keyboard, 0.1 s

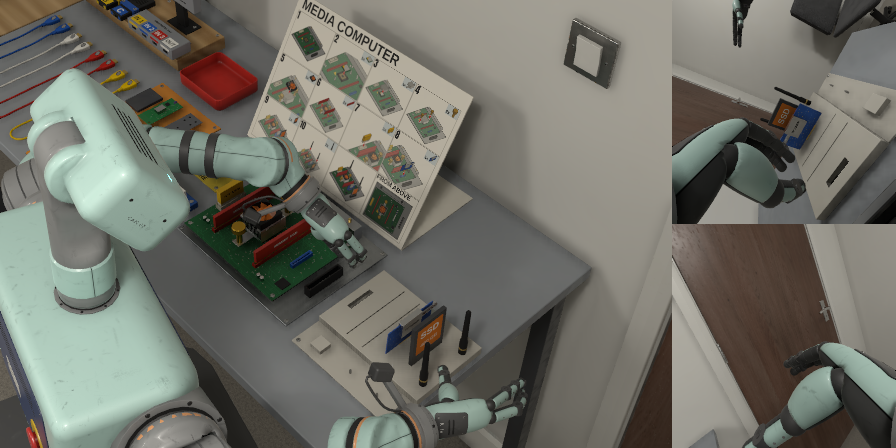R 194 1049 740, 35 35 87, 94 -11 -33, 81, tips 13 -10 103, 18 89 104, 3 90 105. L 30 1202 1087, 38 92 6, -67 23 71, 20, tips 13 -23 104, 18 -55 105, 3 -55 105. Base. Camera 1306, 1 72 69, 100 -1 0

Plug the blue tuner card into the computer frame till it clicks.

L> d17 r1 s17 k1 l1
